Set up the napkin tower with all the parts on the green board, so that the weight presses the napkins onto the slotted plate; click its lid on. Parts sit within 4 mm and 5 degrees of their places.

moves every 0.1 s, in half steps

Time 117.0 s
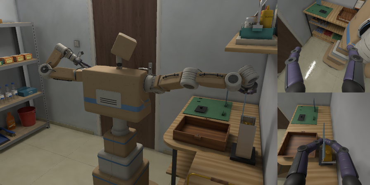C519 R645599527537560571589499454000t500493645i500507645e566575515 L404600678580560500505492400126t500575646i500426647e335593635

R496512496
R498502502
hold
hold
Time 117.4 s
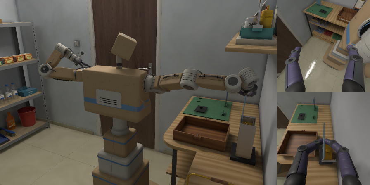C519 R644601526537560571589499454000t500493645i500507645e566576514 L404600678580560500505492400126t500575646i500426647e335593635

R498500502498500502500
R498504502
R500510502
R500512502
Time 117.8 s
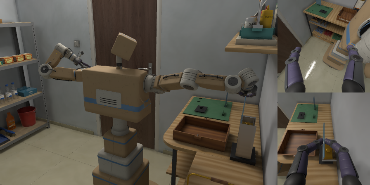C519 R644602526536561570589500454000t500493645i500507645e566576514 L404600678580560500505492400126t500575646i500426647e335593635

R500514502
R498518500
R498530502
R498542502
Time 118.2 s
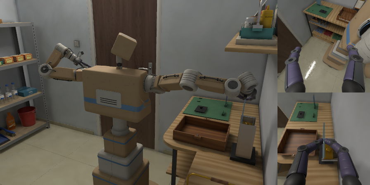C519 R644607526536561570589500454000t500493645i500507645e566577514 L404600678580560500505492400126t500575646i500426647e335593635

R500552502
R500558502
R500560502
R498560502
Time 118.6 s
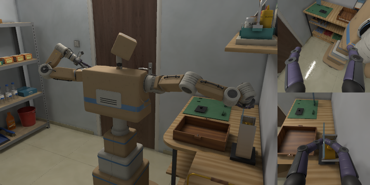C519 R644620526536561571589500454000t500493645i500507645e566581512 L404600678580560500505492400126t500575646i500426647e335593635

R498560500
R498560502
R500556502
R500546500
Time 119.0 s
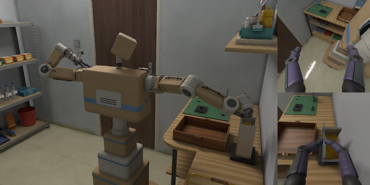C519 R644633526536561571589500454000t500493645i500507645e567585512 L404600678580560500505492400126t500575646i500426647e335593635

R500534502
R498522502
R500514502
R500508500
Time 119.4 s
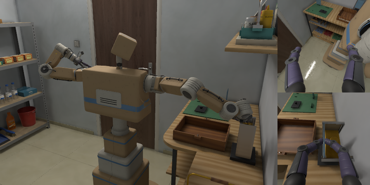C519 R644640526536561570589500454000t500493645i500507645e568587512 L404600678580560500505492400126t500575646i500426647e335593635

R498504500
hold
R500496502
hold
Rt500518490i500473484
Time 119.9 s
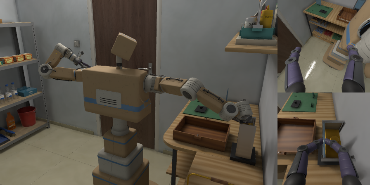C519 R644640526536561570589500454000t500493645i500507645e568588512 L404600678580560500505492400126t500575646i500426647e335593635

Rt500506497i500490496
Rt500499500i500501500
Rt500497500i500503500
Rt500496500i500504500
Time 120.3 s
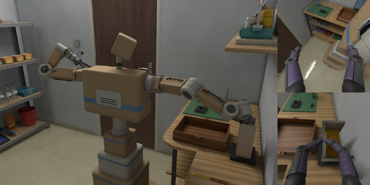C519 R644640526536561570589500454003t500490645i500510646e568588512 L404600678580560500505492400126t500575646i500426647e335593635

hold
Ri500503500
Rt500497500i500503500
hold
Rt500497501i500502501
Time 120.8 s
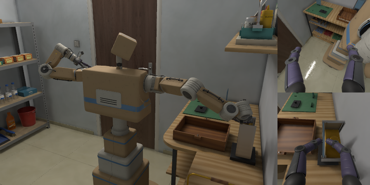C519 R644640526536561570589500454011t500486645i500514646e568588512 L404600678580560500505492400126t500575646i500426647e335593635

R500494502
R500486502
R498476502
R498464502
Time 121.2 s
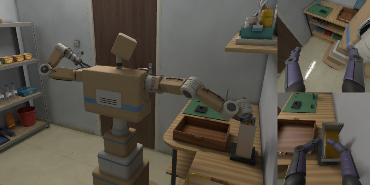C519 R644637526536561570589500454014t500484646i500515647e568587512 L404600678580560500505492400126t500575646i500426647e335593635

R498454502
R500456502
R500466502
R500480502
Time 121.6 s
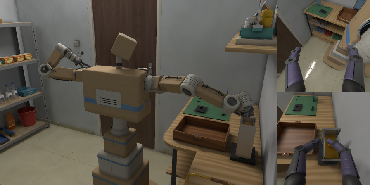C519 R644629526536561570589500454014t500484646i500515647e567583512 L404600678580560500505492400126t500575646i500426647e335593635

hold
hold
hold
B502500500
B509502501
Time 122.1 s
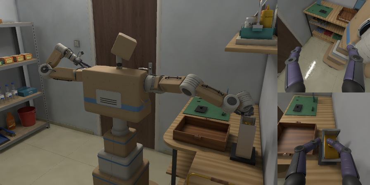C519 R644629526536561570589500454014t500484646i500515647e567583512 L404600678580560500505493400126t500575646i500426647e335593635

B518505502
R500496508500500500500 B528507504
B537509505
B545511506
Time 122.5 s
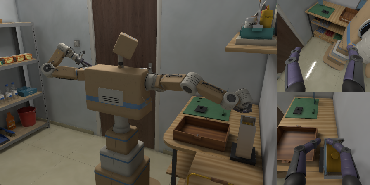C519 R647629539536561571589500455014t500484646i500515647e571583525 L406600689580560501506493400126t500575646i500426647e337593645

B549512506
B554513506
B557514507
B556514507
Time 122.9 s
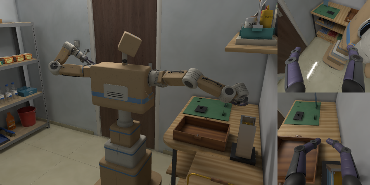C519 R654629565534561572590500457014t500484646i500515647e577583549 L410600710580560502508493401126t500575646i500426647e342593665

B555514507
B553513507
B546511506
R500498498 B539510505
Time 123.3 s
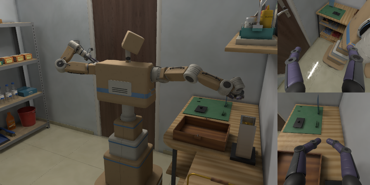C519 R660629591533561572591500459014t500484646i500515647e583583573 L413601732580560503510492401126t500575646i500426647e345593684

B533508504
B523505503
B512503502
hold
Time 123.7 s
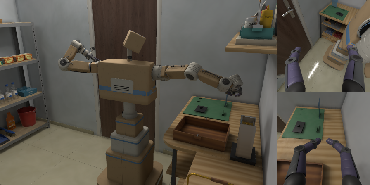C519 R663629604532561572591500460014t500484646i500515647e586584585 L414601742580560504511492401126t500575646i500426647e347593693

hold
hold
hold
hold
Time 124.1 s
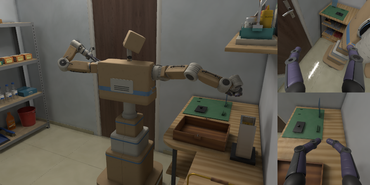C519 R662629603532561573591500460014t500484646i500515647e586584585 L414600741580560504511493401126t500575646i500426647e347593693

R502498514t500495500i500505500
R507500531
R516502556
R524502579
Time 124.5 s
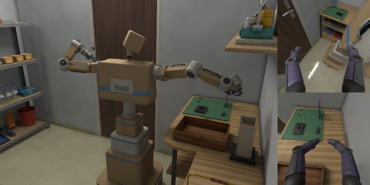C519 R664630609532561572591500460023t500480646i500519647e588580587 L414600741580560504511493401126t500575646i500426647e347593693

R530502598
R533504606500502500500
R532506610
R531506608
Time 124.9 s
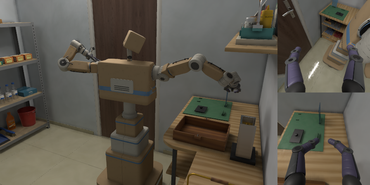C519 R671631630532562572591500459024t500479646i500520647e596571599 L414600741580560504511492401126t500575646i500426647e347593693

R531506608
R533506608
R533504608500502500500
R533504608
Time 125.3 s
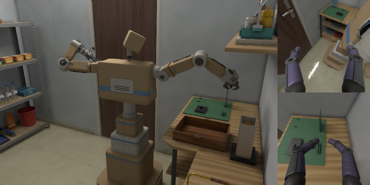C519 R678633653532562572591500459024t500479646i500520647e603567611 L414600741580560504511492401126t500575646i500426647e347593693

R532506610
R533504606
R533502606500502498500
R532504610
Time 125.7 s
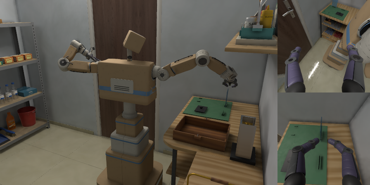C519 R685635677533562571591500458024t500479646i500520647e609569622 L414600741580560504511492401126t500575646i500426647e347593693

R533502606
R533504604
R530512594
R524522577
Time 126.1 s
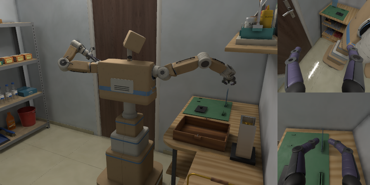C519 R692638698533562571591500458024t500479646i500520647e616576635 L414600742580560504511492401126t500575646i500426647e347593693

R513524546
R504522517
R502510502
hold
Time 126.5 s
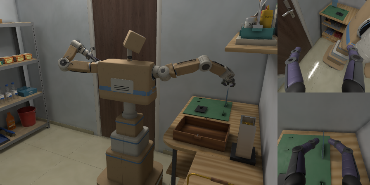C519 R694644705533562571591500458024t500479646i500520647e618582639 L414600741580560504511492401126t500575646i500426647e347593693

R498496500500502500500
hold
hold
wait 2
R496496498
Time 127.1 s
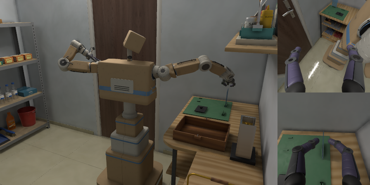C519 R694644705534562571590500457024t500479646i500520647e618581639 L414600741580560504511492401126t500575646i500426647e347593693

hold
hold
hold
R496504498
R494514497
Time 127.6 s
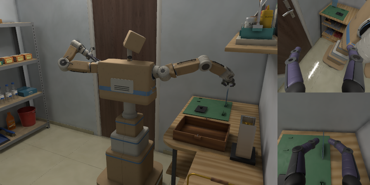C519 R694644705534562571590500457024t500479646i500520647e618581639 L414600742580560504511492401126t500575646i500426647e347593693

R492528497
R494538497
R496536498
R498530498
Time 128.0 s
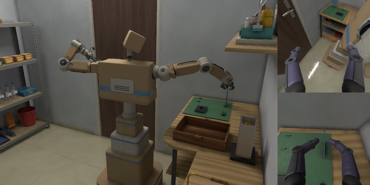C519 R693652704534562571590500457024t500479646i500520647e619585639 L414600742580560504511492401126t500575646i500426647e347593693

R498520500
R498512500
R498504498
hold
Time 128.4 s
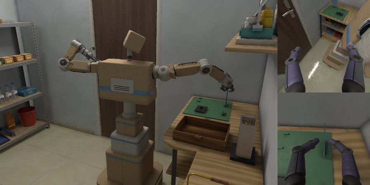C519 R693656704534562571590500457024t500479646i500520647e619588640 L414600742580560504511492401126t500575646i500426647e347593693

hold
hold
Rt500505500i500495500
hold
Rt500505500i500495500
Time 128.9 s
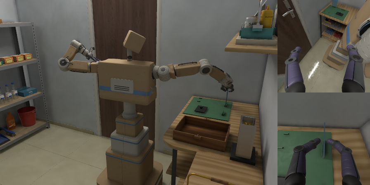C519 R694656704534562571590500457016t500484646i500516647e619588640 L414600742580560504511492401126t500575646i500426647e347593693

Rt500505500i500494500
Rt500505500i500494500
Rt500505500i500494500
Rt500505500i500494500
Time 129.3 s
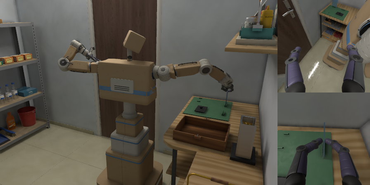C519 R694656704534562571590500457004t500490646i500510647e619588640 L414600742580560504511492401126t500575646i500426647e347593693

Rt500505500i500494500
R496494500t500501499i500498499
R496492500t500510495i500485492
R498486500t500519489i500472482
